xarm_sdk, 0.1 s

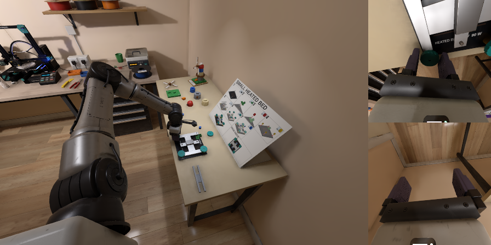R 351 -121 937, 0 0 -100, -1 100 0, 94. L 296 590 840, 0 0 -100, -46 -89 0, 44. Base. Head 73 45. Camera 184 78 1462, 21 68 -70, 96 -29 0
right.set_servo_cartesian([350.7, -121.1, 937.4, -179.8, 0.1, -179.4])
right.set_gripper_position(850)
left.set_servo_cartesian([295.7, 590.4, 839.5, -180.0, -0.2, -27.2])
left.set_gripper_position(395)
base.move(0.0, 0.0, 0.0)
head.move(72.9, 44.7)

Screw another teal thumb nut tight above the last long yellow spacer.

left.set_servo_cartesian([295.8, 590.4, 839.3, -180.0, -0.2, -27.3])
left.set_gripper_position(33)
base.move(-0.1, 0.0, 0.0)
